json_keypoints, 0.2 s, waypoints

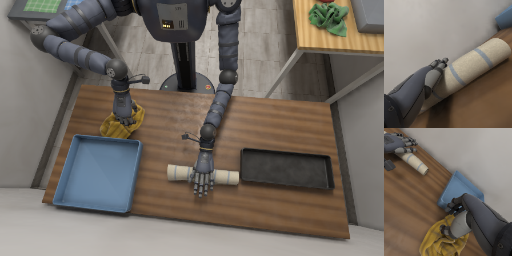R 517 -165 142, -5 0 -100, 100 -6 -5, 36, tips 15 21 125, 21 72 125, 4 73 125, -12 73 122, -27 75 109. L 763 131 -1, 54 -5 -84, -83 7 -55, 29, tips 55 -104 74, 27 -143 97, 4 -154 102, -17 -142 101, -40 -123 85. Base. Camera 815 125 877, -32 -4 -95, -4 100 -3
{"right": {"points": [522.9, -165.7, 262.2, 488.6, -163.6, 143.8, 544.5, -167.2, 140.9], "thumb": [15.0, 21.4, 124.5], "index": [20.9, 72.4, 125.3], "middle": [3.9, 72.6, 125.4], "ring": [-12.1, 72.5, 122.0], "little": [-27.2, 75.1, 109.3]}, "left": {"points": [697.9, 137.4, 99.3, 742.5, 133.3, -14.7, 783.7, 129.7, 12.2], "thumb": [55.4, -104.1, 74.2], "index": [26.6, -143.3, 96.8], "middle": [4.3, -153.6, 102.2], "ring": [-17.5, -142.3, 100.9], "little": [-40.2, -122.8, 85.3]}, "base": [0.0, 0.0, 0.000]}

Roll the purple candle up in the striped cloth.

{"right": {"points": [523.3, -165.8, 262.0, 488.9, -163.6, 143.6, 544.8, -167.2, 140.6], "thumb": [15.2, 21.7, 124.5], "index": [20.9, 72.6, 125.2], "middle": [4.0, 71.9, 125.4], "ring": [-12.1, 72.6, 122.0], "little": [-27.1, 75.3, 109.3]}, "left": {"points": [722.2, 134.9, 98.6, 766.9, 131.5, -15.5, 808.4, 127.8, 11.7], "thumb": [56.4, -103.4, 75.0], "index": [27.1, -143.1, 97.2], "middle": [4.4, -153.4, 102.3], "ring": [-17.4, -144.5, 97.8], "little": [-40.2, -122.9, 85.2]}, "base": [0.1, 0.0, 0.000]}
